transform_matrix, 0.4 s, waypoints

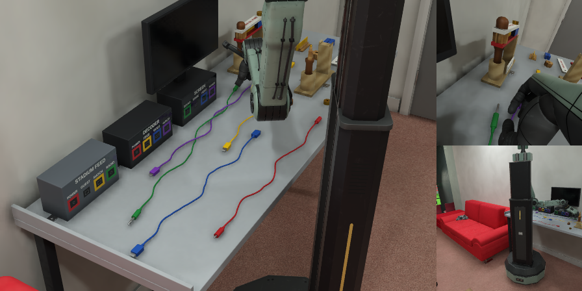R 184 -614 39, 35 -18 -92, -46 -89 0, 4, tips 23 40 129, 24 73 131, 8 52 90, -13 49 80. Base. Camera 142 1333 1073, 6 -83 -56, -100 -7 0
matrix: 0.817 -0.460 0.347 0.184 -0.425 -0.888 -0.177 -0.614 0.390 -0.003 -0.921 0.039; gripper: 0.004; thumb: 0.023 0.040 0.129; index: 0.024 0.073 0.131; middle: 0.008 0.052 0.090; ring: -0.013 0.049 0.080
base: 0.000 0.000 0.000

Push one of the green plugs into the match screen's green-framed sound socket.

matrix: 0.813 -0.468 0.346 0.221 -0.428 -0.884 -0.189 -0.627 0.395 0.005 -0.919 0.016; gripper: 0.003; thumb: 0.023 0.040 0.128; middle: 0.008 0.052 0.089; ring: -0.013 0.049 0.079
